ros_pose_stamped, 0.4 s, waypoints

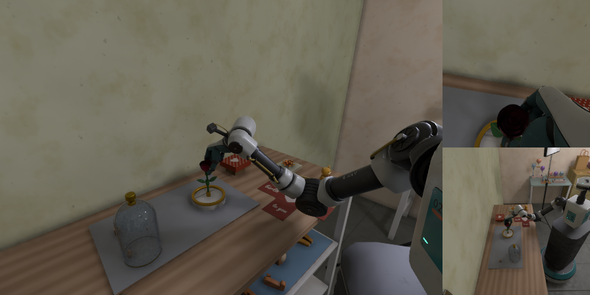R 571 -397 149, 32 25 -92, 64 -77 1, 16, tips 19 24 123, 15 65 124, 6 45 62, -10 43 56, -22 41 51. Base. Camera 321 294 540, 25 -89 -38, -97 -26 -3
pose: {position: {x: 0.5714, y: -0.3968, z: 0.1485}, orientation: {x: -0.921, y: -0.332, z: -0.195, w: 0.066}}
gripper: {position: 0.0157}
thumb: {thumb_x: 0.0185, thumb_y: 0.0242, thumb_z: 0.1233}
index: {index_x: 0.0153, index_y: 0.0647, index_z: 0.1242}
middle: {middle_x: 0.0065, middle_y: 0.0451, middle_z: 0.0616}
ring: {ring_x: -0.0100, ring_y: 0.0430, ring_z: 0.0560}
little: {little_x: -0.0218, little_y: 0.0413, little_z: 0.0513}
base: {forward: 0.0000, left: 0.0000, turn_left: 0.000}

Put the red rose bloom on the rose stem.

pose: {position: {x: 0.5717, y: -0.3961, z: 0.1459}, orientation: {x: -0.920, y: -0.332, z: -0.194, w: 0.067}}
gripper: {position: 0.0304}
thumb: {thumb_x: 0.0161, thumb_y: 0.0155, thumb_z: 0.1246}
index: {index_x: 0.0154, index_y: 0.0771, index_z: 0.1254}
middle: {middle_x: 0.0065, middle_y: 0.0440, middle_z: 0.0729}
ring: {ring_x: -0.0100, ring_y: 0.0417, ring_z: 0.0593}
little: {little_x: -0.0218, little_y: 0.0403, little_z: 0.0553}
